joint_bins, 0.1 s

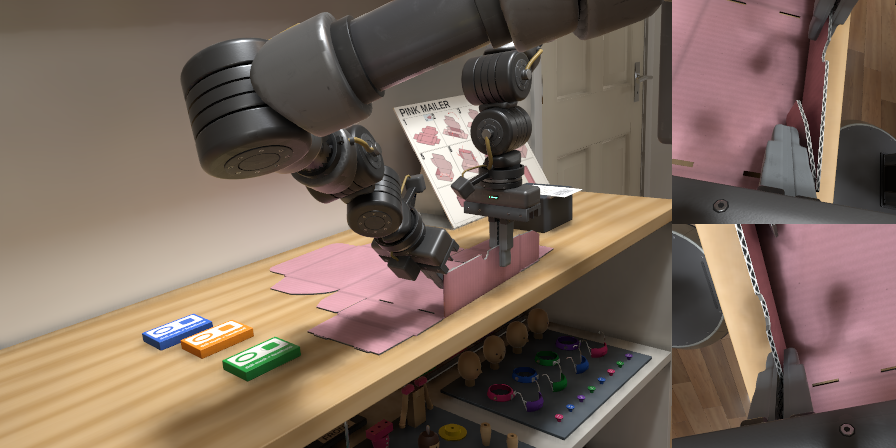R joints 92 4 -122 100 -58 -6 -88, 454 -60 46, 3 0 -100, 100 5 3, 2. L joints 70 37 -103 103 -31 -1 -121, 469 75 47, 3 -67 -74, -100 -4 0, 0. Torso joints 796. Base. Camera -101 793 384, 72 -65 -25, -68 -72 -9

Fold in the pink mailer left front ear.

130 128 129 132 127 124 133 0 134 132 130 127 123 136 130 3 128 128 128 128
